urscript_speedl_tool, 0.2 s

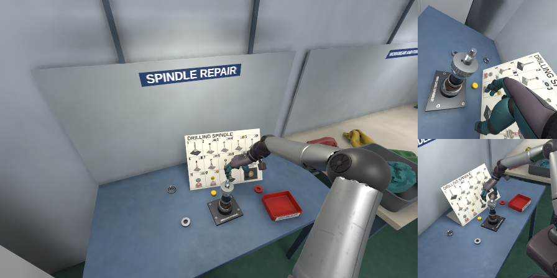R 137 625 554, 1 100 0, -98 1 20, 69, tips 15 5 125, 24 89 125, 6 89 126, -10 41 65, -21 39 60. Base. Camera 765, 0 58 81, 100 0 0

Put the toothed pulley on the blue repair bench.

speedl(in_tool([0.140, 0.116, -0.120, -0.01, -0.01, -0.30]), a=5)
rq_move(71)
set_thumb([0.000, 0.000, 0.000])
set_index([0.000, 0.000, 0.000])
set_middle([0.000, 0.000, 0.000])
set_ring([0.000, -0.005, 0.003])
set_little([0.000, 0.000, 0.000])
set_base([0.000, 0.000, 0.00])
